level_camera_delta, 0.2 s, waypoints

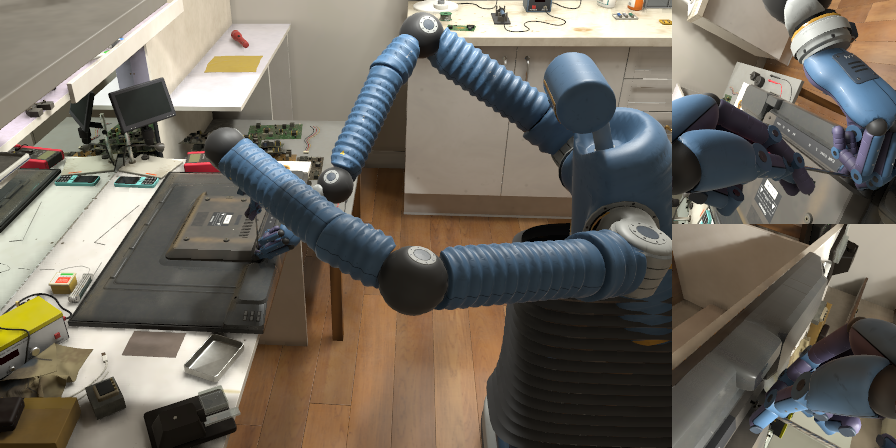R -206 886 1356, -83 52 18, -14 10 -98, 1, tips 17 30 144, 15 55 142, 6 35 81, -9 32 71. L -218 780 1337, -18 98 9, -44 0 -90, 0, tips 15 -51 143, 21 -36 139, 5 -46 143, -9 -36 58. Camera 952, -1 52 85, 100 3 0

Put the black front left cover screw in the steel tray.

R500501501500498500499t499498500i500500500m500499500r500500500 L500504500499499499500t506478492i497509495m499524484r500500500
